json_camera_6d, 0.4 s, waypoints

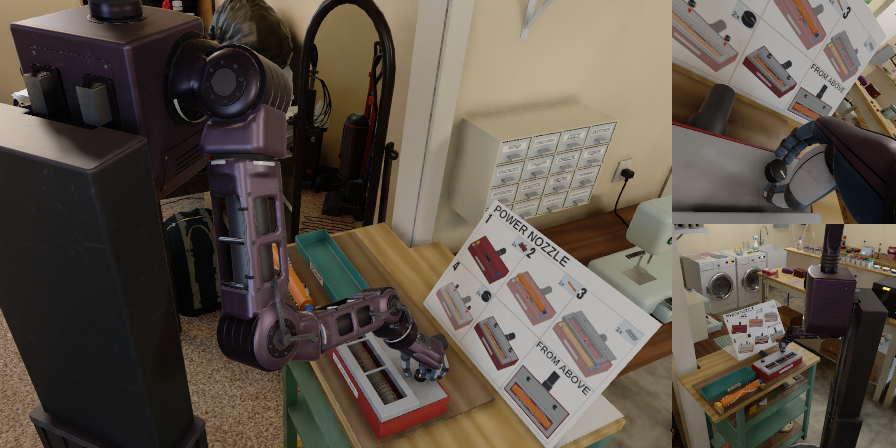R 161 283 994, -4 83 56, 100 5 1, 31, tips 12 17 104, 20 61 106, 6 61 105, -8 34 56, -18 33 50. Base. Camera 854, 4 -83 -56
{"arm": {"position": [0.161, 0.283, 0.994], "rotation": [0.021, -0.558, 0.830, 0.999, 0.048, 0.007], "gripper": 0.031, "thumb": [0.012, 0.017, 0.104], "index": [0.020, 0.061, 0.106], "middle": [0.006, 0.061, 0.105], "ring": [-0.008, 0.034, 0.056], "little": [-0.018, 0.033, 0.050]}, "base": [0.000, 0.000, 0.000]}

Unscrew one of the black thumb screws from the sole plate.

{"arm": {"position": [0.163, 0.282, 0.995], "rotation": [0.005, -0.559, 0.829, 0.999, 0.040, 0.020], "gripper": 0.017, "thumb": [0.012, 0.025, 0.104], "index": [0.020, 0.054, 0.106], "middle": [0.006, 0.054, 0.105], "ring": [-0.009, 0.034, 0.056], "little": [-0.018, 0.033, 0.049]}, "base": [0.000, 0.000, 0.000]}
